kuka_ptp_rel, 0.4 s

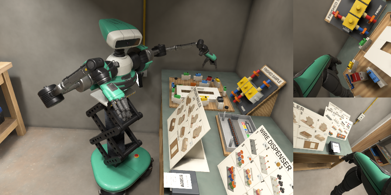R joints 36 86 10 112 86 -93 21, 430 -406 310, 0 0 -100, 100 0 0, 96, tips 15 -12 123, 21 106 124, 4 106 125, -13 107 122, -28 104 102. L joints 124 102 -99 88 66 -70 2, 403 696 186, -9 25 -96, -93 -36 -1, 67, tips 15 11 123, 16 -99 126, 7 -43 74, -10 -40 66, -21 -39 60. Torso joints 237. Base. Camera 1001 -962 826, -52 70 -49, 79 61 3

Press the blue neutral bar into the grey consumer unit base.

R: PTP_REL {A1 0.06, A2 0.19, A3 -0.17, A4 0.02, A5 0.13, A6 0.16, A7 0.06}
L: PTP_REL {A1 -0.01, A2 -0.02, A3 -0.03, A4 -0.08, A5 0.03, A6 0.05, A7 -0.03}
L: GRIP(67.7)
SET_base({forward -0.4, left -0.1, turn_left 4.71})
